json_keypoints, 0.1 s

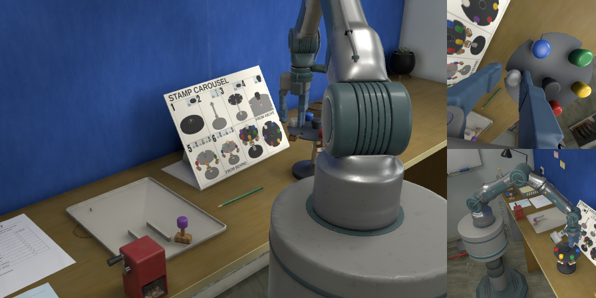R 561 -369 167, -1 1 -100, -88 -47 1, 37. Base. Camera -465 636 755, 74 -52 -43, -58 -81 -1
{"arm": {"points": [562.6, -369.2, 287.3, 586.5, -355.4, 167.1, 536.3, -381.8, 167.5]}, "base": [0.0, 0.0, 0.000]}

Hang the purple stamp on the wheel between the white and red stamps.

{"arm": {"points": [560.6, -370.3, 292.6, 584.5, -356.5, 172.4, 534.3, -383.0, 172.8]}, "base": [0.2, 0.2, 0.000]}
